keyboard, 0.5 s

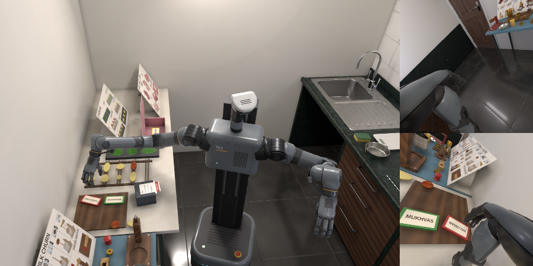R -551 1351 1304, 2 100 2, -37 2 -93, 71, tips 17 3 124, 28 90 125, 6 90 125, -17 91 121. L 554 1185 901, 0 100 0, 23 0 97, 96, tips 17 13 122, 29 -106 123, 6 -107 125, -18 -107 121. Base. Camera 1475, 2 61 79, 100 -3 0

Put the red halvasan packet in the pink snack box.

R> a25 f36 s55 q6
